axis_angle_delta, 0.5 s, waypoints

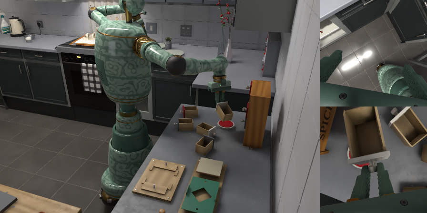R 322 -554 140, -3 -19 -98, -98 21 -1, 14. L 330 438 327, 34 -1 -94, -1 -100 1, 110. Base. Camera -564 -1578 807, 41 79 -46, 89 -46 -2

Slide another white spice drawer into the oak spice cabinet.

right position: -2.9 -3.0 2.3; rotation: -0.47 -0.07 0.88 46.2; gripper: 0.0
left position: 0.0 0.0 0.0
base: 0.0 0.0 0.0
